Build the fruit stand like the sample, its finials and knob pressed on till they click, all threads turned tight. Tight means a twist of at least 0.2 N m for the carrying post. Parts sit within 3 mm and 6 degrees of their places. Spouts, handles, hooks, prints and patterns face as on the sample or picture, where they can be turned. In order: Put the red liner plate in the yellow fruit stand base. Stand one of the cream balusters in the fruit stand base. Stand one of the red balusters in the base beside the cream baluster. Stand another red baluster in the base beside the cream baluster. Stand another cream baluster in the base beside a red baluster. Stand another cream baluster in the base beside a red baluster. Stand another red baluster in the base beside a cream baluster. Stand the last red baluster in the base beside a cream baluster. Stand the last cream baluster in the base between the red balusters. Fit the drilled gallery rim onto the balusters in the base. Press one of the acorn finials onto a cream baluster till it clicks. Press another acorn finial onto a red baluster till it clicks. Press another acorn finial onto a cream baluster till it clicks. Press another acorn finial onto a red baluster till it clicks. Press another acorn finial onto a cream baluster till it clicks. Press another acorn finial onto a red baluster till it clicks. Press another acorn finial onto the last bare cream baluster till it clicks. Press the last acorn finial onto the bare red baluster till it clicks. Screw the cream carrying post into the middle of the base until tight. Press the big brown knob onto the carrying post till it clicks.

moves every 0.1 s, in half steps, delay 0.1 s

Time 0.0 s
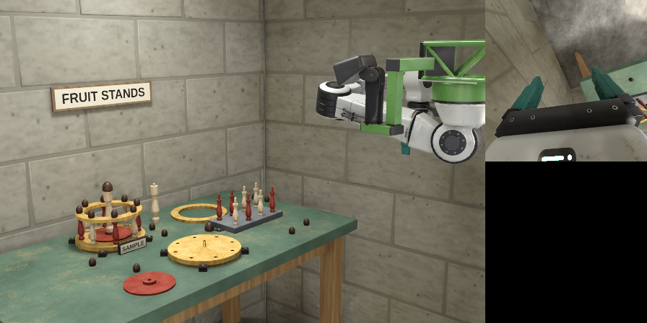C512 R642588686500600500419500441094e568540651

hold
R500494500
R500480500e500480500
R500462500e500462500
R502452499e500454500
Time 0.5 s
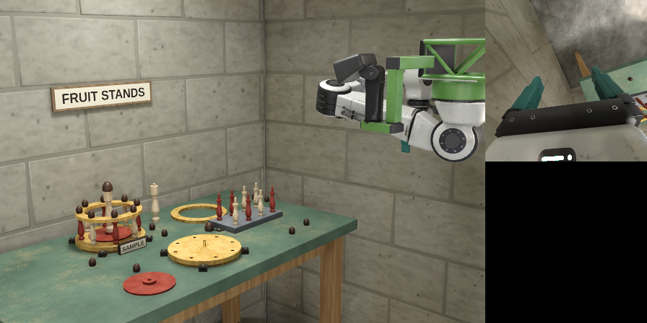C512 R642585686500600500419500441094e568539651

R502456499e500458500
R500464500e500462500
R500478500e498476501
hold
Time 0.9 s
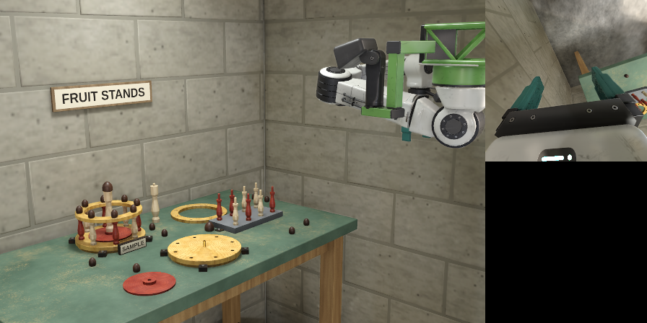C512 R642576686500600500419500441094e568529651

hold
hold
hold
hold
B502502501
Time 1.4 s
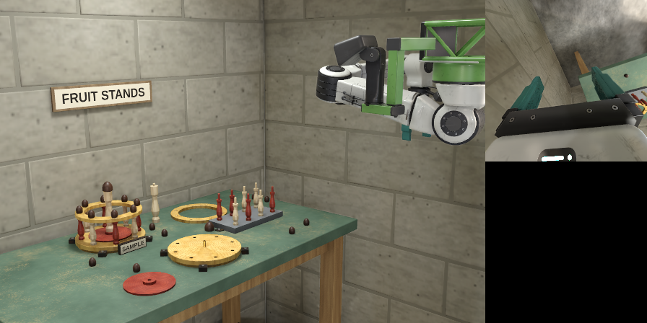C512 R642576686500600500419500441094e568529651

B506507503
B511514506
B517520508
B522526511
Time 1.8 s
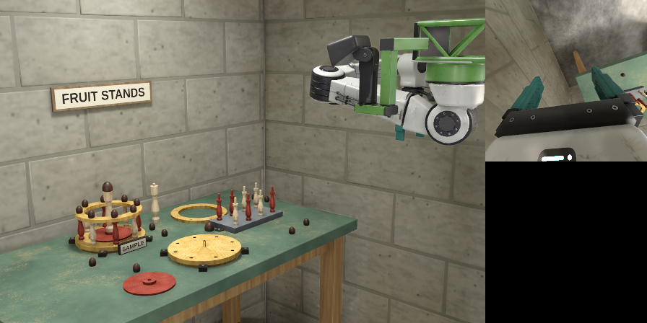C512 R635576686500600500420500440094e563528651

B526532513
B529536515
B532540517
R500500500 B534543518
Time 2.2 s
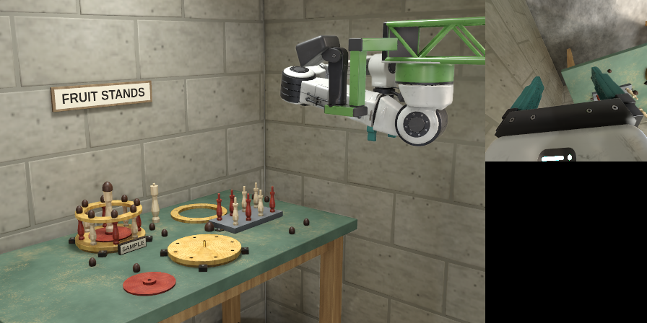C512 R610576684500600500422500437094e541528647

B536544519
B537545519
B536545519
B535544518
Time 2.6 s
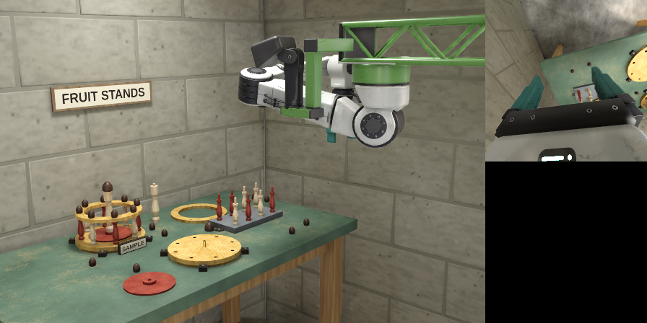C512 R576576681500600500426500433094e510529639

B534542518
B531538516
B528534514
B524529512
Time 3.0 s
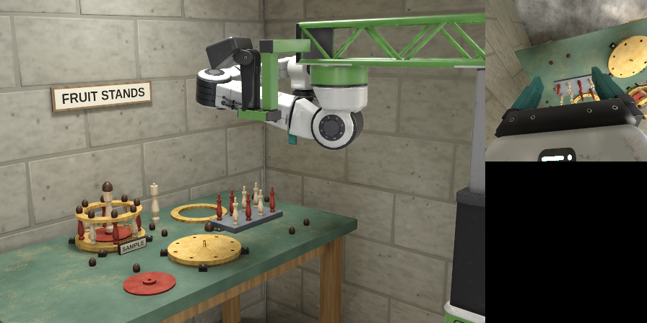C512 R546576676500600500430500429094e481529630

B519523510
B514517508
B509511505
hold
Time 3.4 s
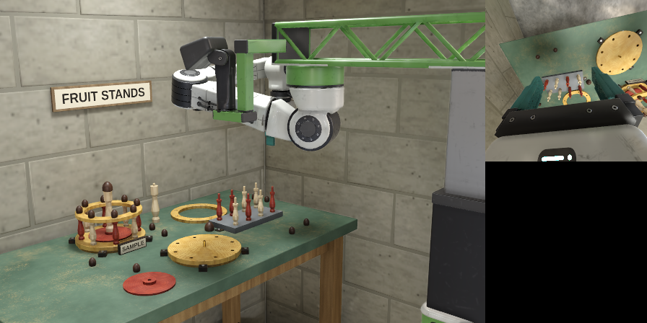C512 R530576672500600500432500427094e465529625

hold
hold
hold
E498502
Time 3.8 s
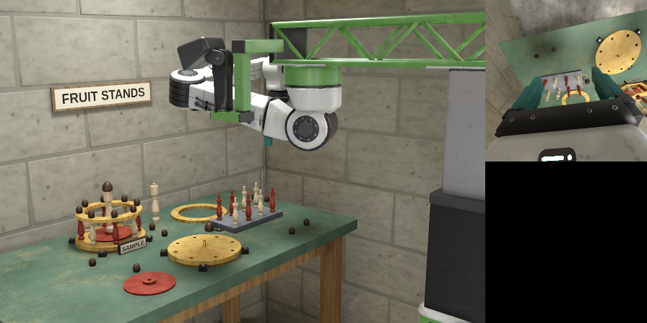C512 R529576672500600500432500427094e463529624

E482519
E455548
E424581
E402605
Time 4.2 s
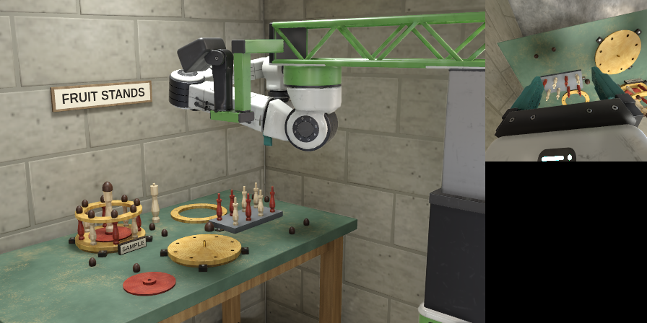C512 R529576672500600500432500427094e463529624

E397611
E410596
E440564
hold
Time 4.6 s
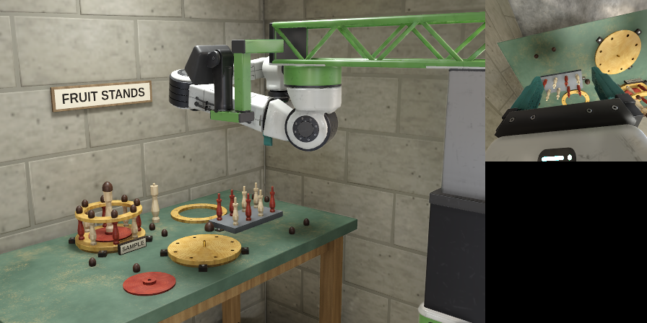C512 R529576672500600500432500427094e463529624

hold
hold
hold
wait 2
R490506489500500500460
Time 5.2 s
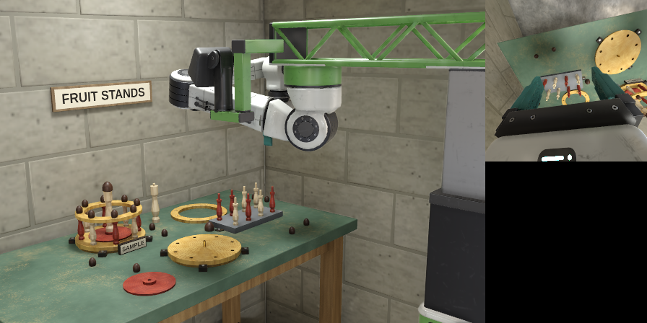C512 R529576672500600500432500427094e463529624

R476516478500500500460
R458526462500500500460
R446536450
R435542438500500500465
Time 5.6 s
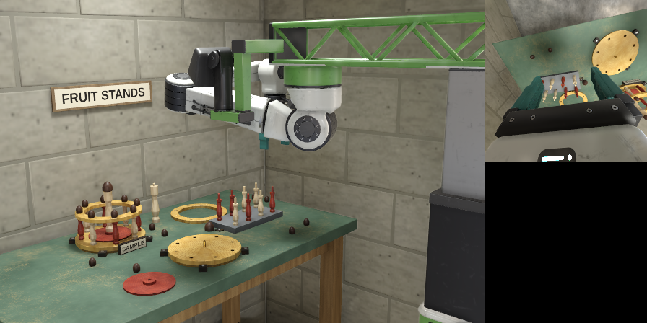C512 R524579668500600500432500427088e459532618

R430546435e467538394
R427548431e471558388
R500500500e501502503
R531478529e512472550
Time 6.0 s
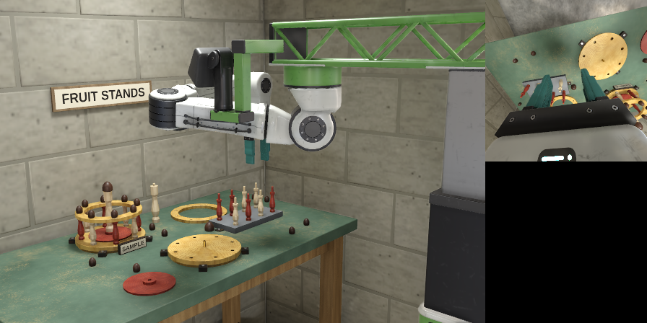C512 R510589654500600500432500427053e452541596

hold
hold
hold
hold
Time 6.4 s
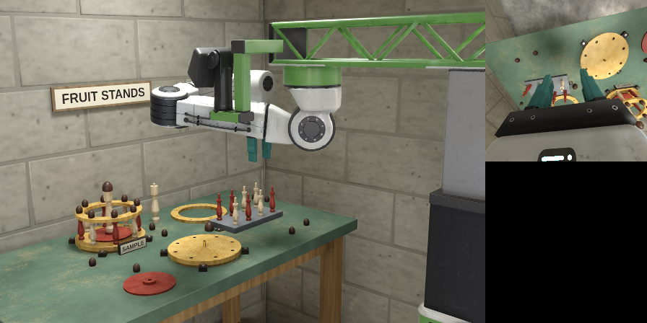C512 R514586658500600500432500427053e453538602

Re499522506
Re497550512
Re499570521
Re504574524
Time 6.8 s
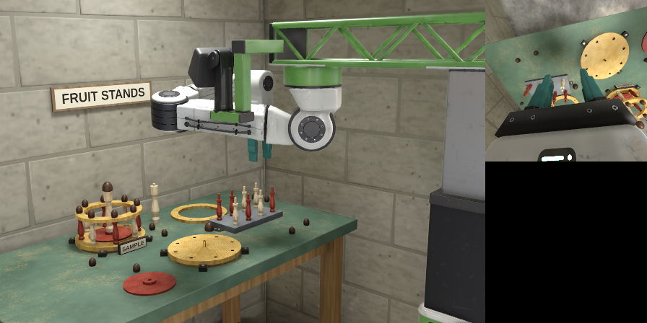C512 R514586658500600500431500427053e453543604

Re509572527
Re512570526
Re515562526
hold
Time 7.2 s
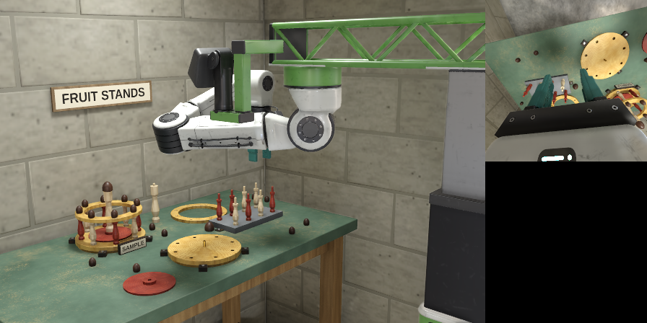C512 R514586658500600500432500427053e455558609

hold
hold
hold
R490508489e491496476
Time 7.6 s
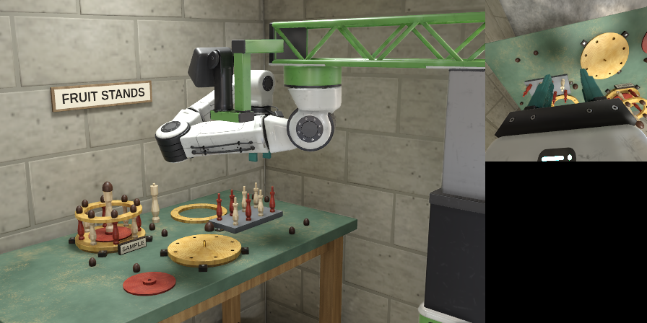C512 R514586658500600500432500427053e456563611

R476516478e483484447
R458526462e476466410
R446534450e475456381
R436542439e484488367
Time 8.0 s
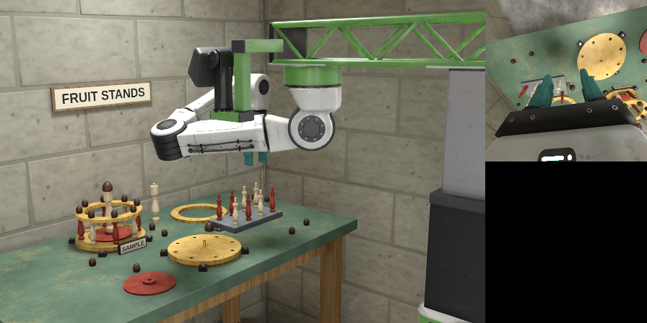C512 R509590654500600500432500427053e453559600

R430546435e498520367
R428550434e510528370
R426548433e519514368
R426548433e527514373
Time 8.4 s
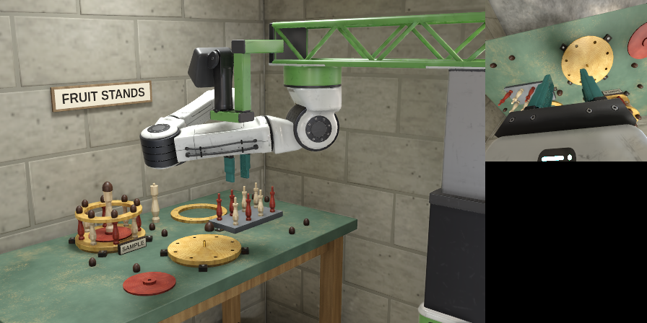C512 R495599641500600500432500427053e452560572

R426548433e534512377
R428548434e539504392
R428548434e543508397
R426548433e545502413
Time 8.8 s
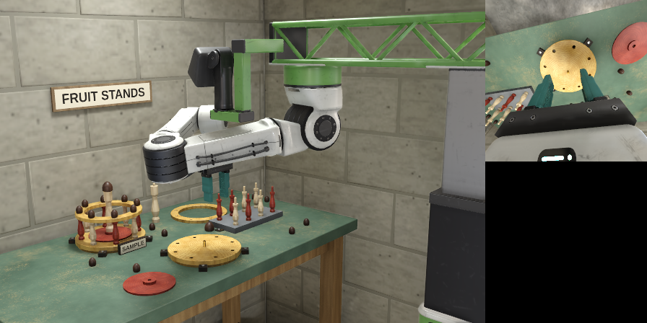C512 R479610626500600500431500427053e459562547

R428548434e545500420
R428548434e545506431
R428548434e544514440
R428550434e542516448
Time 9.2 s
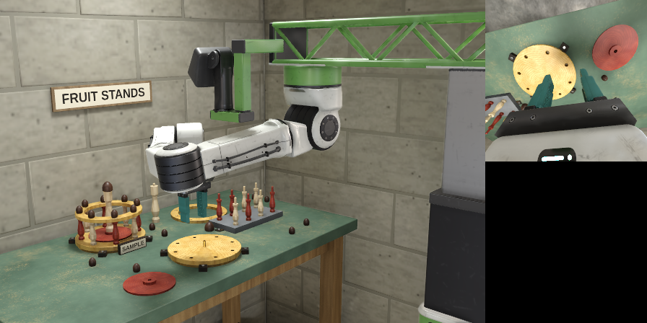C512 R464620612500600500431500427053e469563530

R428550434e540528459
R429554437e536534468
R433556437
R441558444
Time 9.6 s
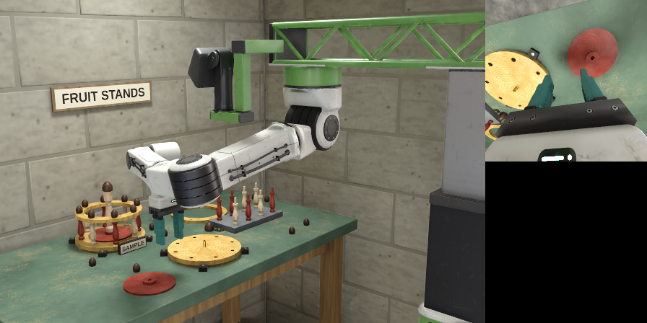C512 R448632598501600500432501427053e477569521

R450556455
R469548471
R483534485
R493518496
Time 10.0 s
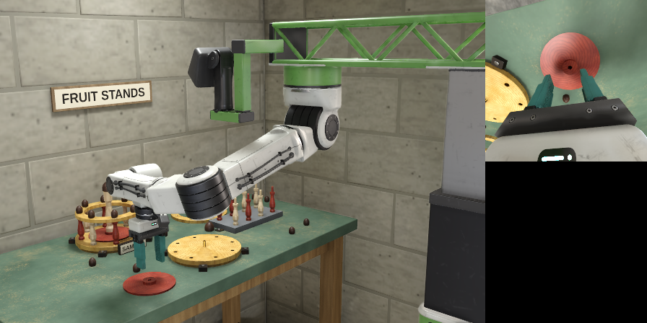C512 R438643589501600500432500427053e481574519

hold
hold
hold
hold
